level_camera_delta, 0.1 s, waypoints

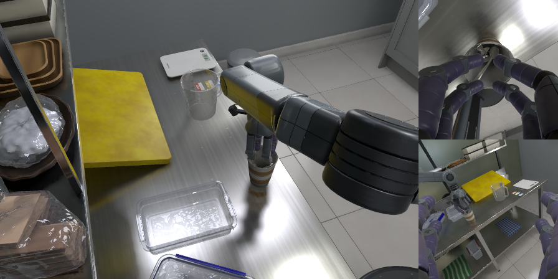R 692 458 814, -97 15 17, 21 29 93, 151, tips 22 -87 176, 22 87 176, -22 87 176, -22 -87 176. L 131 740 654, 7 100 -3, 36 0 93, 13, tips 22 16 176, 22 -16 176, -22 -16 176, -22 17 176. Camera 874, -2 72 69, 100 3 0

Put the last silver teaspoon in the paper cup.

R501500500 L503467497500501500505t500504500i500496500m500496500r500503500
